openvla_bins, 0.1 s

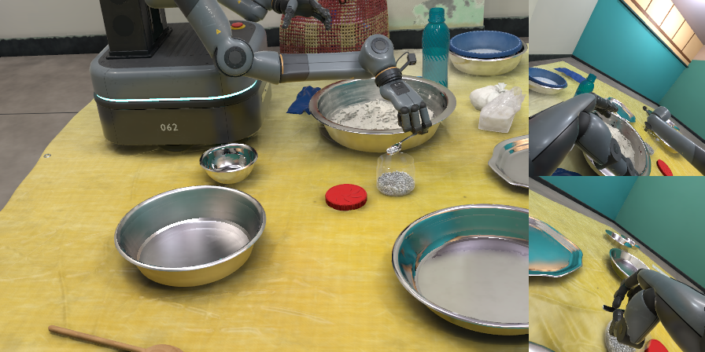R 362 -99 1685, 24 90 35, 30 28 -91, 0, tips 17 35 107, 24 52 110, 6 44 70, -13 41 62. L 119 -443 2032, 6 74 -67, -98 17 9, 96, tips 17 13 122, 29 -106 124, 6 -107 125, -18 -107 121. Camera 892, -9 -87 -49

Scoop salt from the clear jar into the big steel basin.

128 128 128 128 128 128 0 128 128 128 128 128 128 128 128 128 128 128 128 128 128 128 128 128 128 255 128 128 128 128 128 128 128 128 128 128 128 128
